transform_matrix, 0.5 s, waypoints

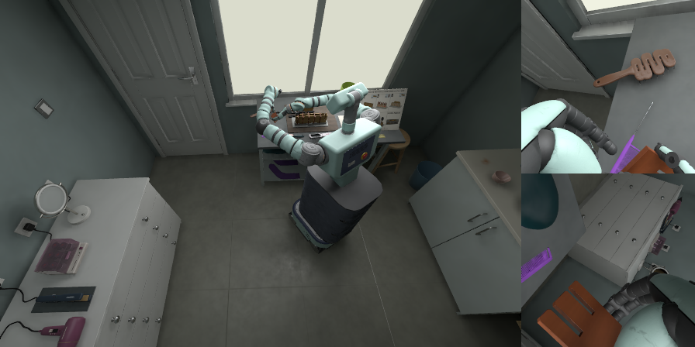R 621 86 925, 84 28 -46, -38 91 -15, 49, tips 13 8 105, 17 70 105, 4 71 105. L 637 99 957, -28 -29 -92, -88 -31 37, 13, tips 13 -22 104, 13 -56 105, 5 -37 63. Base. Camera -398 812 1996, 49 -28 -82, -54 -84 -4
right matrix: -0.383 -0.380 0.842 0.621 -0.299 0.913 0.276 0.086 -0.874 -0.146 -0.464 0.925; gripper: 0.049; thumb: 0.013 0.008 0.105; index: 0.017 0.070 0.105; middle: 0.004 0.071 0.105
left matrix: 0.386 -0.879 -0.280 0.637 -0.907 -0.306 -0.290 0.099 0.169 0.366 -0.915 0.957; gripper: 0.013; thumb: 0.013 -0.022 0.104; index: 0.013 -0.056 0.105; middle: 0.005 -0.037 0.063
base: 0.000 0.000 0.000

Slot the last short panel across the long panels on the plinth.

right matrix: -0.383 -0.380 0.842 0.621 -0.299 0.913 0.276 0.086 -0.874 -0.146 -0.463 0.925; gripper: 0.035; thumb: 0.014 0.022 0.104; index: 0.017 0.061 0.105; middle: 0.004 0.067 0.105
left matrix: 0.386 -0.878 -0.283 0.630 -0.906 -0.304 -0.293 0.092 0.171 0.370 -0.913 0.937; index: 0.012 -0.057 0.106
